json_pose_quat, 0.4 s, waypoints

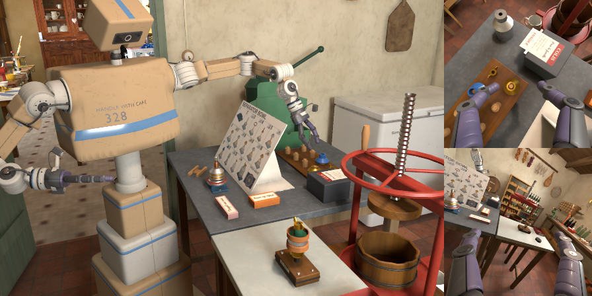R 357 -232 1062, 55 83 -9, 78 -47 41, 126, tips 0 -74 146, 0 74 147. L 438 588 974, 48 14 -86, 27 -96 0, 66, tips 0 42 146, 0 -41 147. Base. Camera 1278 -565 1492, -72 59 -36, 64 77 -3
{"right": {"position": [0.357, -0.232, 1.062], "rotation": [0.187, -0.561, -0.479, -0.649], "gripper": 0.126, "thumb": [0.000, -0.074, 0.146], "index": [0.000, 0.074, 0.147]}, "left": {"position": [0.438, 0.588, 0.974], "rotation": [0.035, -0.957, -0.131, -0.258], "gripper": 0.066, "thumb": [0.000, 0.042, 0.146], "index": [0.000, -0.041, 0.147]}, "base": [0.000, 0.000, 0.000]}

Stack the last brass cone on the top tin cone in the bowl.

{"right": {"rotation": [0.188, -0.561, -0.479, -0.649]}, "left": {"position": [0.434, 0.612, 0.882], "rotation": [0.042, -0.954, -0.159, -0.253], "gripper": 0.067}}
